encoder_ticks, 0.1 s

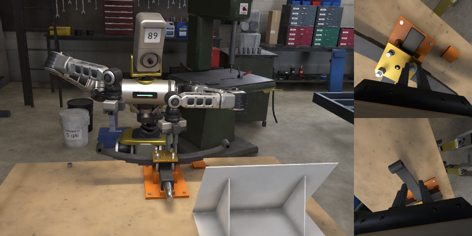R joints 131 31 -111 104 -57 85 164, 395 -107 233, 0 0 -100, -99 16 0, 30. L joints 99 41 -88 117 -81 93 102, 374 128 140, 0 0 -100, -44 90 0, 18. Torso joints 388. Base. Camera 1661 92 720, -94 4 -33, 3 100 3
3534,2400,782,3228,1405,3009,3909,30,3170,2513,1041,3375,1127,3112,3209,18,388,0,0,2048

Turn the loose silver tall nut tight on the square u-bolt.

3533,2400,781,3227,1405,3009,3908,30,3162,2513,1048,3375,1122,3116,2868,0,388,0,0,2048
